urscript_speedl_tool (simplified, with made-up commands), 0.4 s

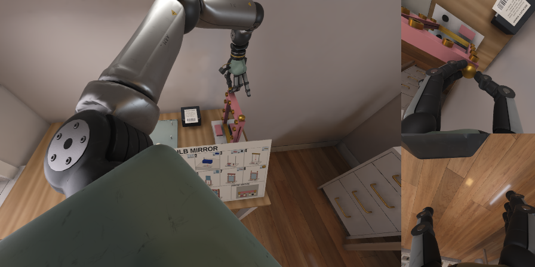R 262 1116 -313, 8 99 -9, 73 1 69, 126, tips 0 -79 143, 23 77 145, 0 78 144, -23 78 145. L 158 469 641, 3 100 -3, -54 4 84, 19, tips 0 20 144, 23 -10 146, 0 -17 146, -23 -88 141. Base. Head 49 53. Camera 1527, 0 80 60, 100 0 0

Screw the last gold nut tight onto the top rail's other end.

right: speedl(in_tool([0.000, 0.000, 0.000, 0.00, 0.00, 0.00]), a=5)
right: rq_move(0)
right: set_thumb([0.000, 0.000, 0.000])
right: set_index([0.000, 0.000, 0.000])
right: set_middle([0.000, 0.000, 0.000])
right: set_ring([0.000, 0.000, 0.000])
left: speedl(in_tool([0.007, -0.014, 0.001, -0.02, 0.10, 2.08]), a=5)
left: rq_move(246)
left: set_thumb([0.000, 0.000, 0.000])
left: set_index([0.000, -0.003, 0.001])
left: set_middle([0.000, 0.000, 0.000])
left: set_ring([0.000, 0.000, 0.000])
set_base([0.000, 0.000, 0.000])
set_head([0.00, 0.00])
